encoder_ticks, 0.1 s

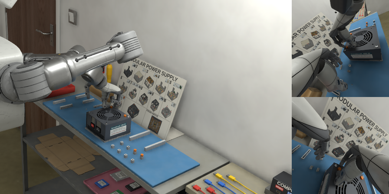R joints 100 22 -104 87 -121 67 -68, 639 47 105, 7 2 -100, 97 -22 6, 9, tips 17 33 122, 18 69 124, 7 47 73, -11 46 65. L joints 42 49 -43 113 60 -65 8, 635 165 107, 0 0 -100, -63 78 0, 62, tips 12 -12 134, 25 -90 135, 6 -90 135, -11 -90 131. Torso joints 780. Base. Camera -435 -1270 922, 64 65 -41, 74 -67 9
3181,2301,867,3035,672,2814,1278,9,17,33,122,18,69,124,7,47,73,-11,46,65,2521,2609,1559,3330,2736,1305,2142,62,12,-12,134,25,-90,135,6,-90,135,-11,-90,131,780,0,0,2048

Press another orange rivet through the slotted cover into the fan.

3184,2304,868,3038,675,2815,1276,9,17,33,122,18,69,124,7,47,79,-11,44,69,2521,2609,1559,3330,2736,1305,2142,61,12,-12,134,25,-89,136,6,-90,135,-11,-90,131,781,0,0,2048
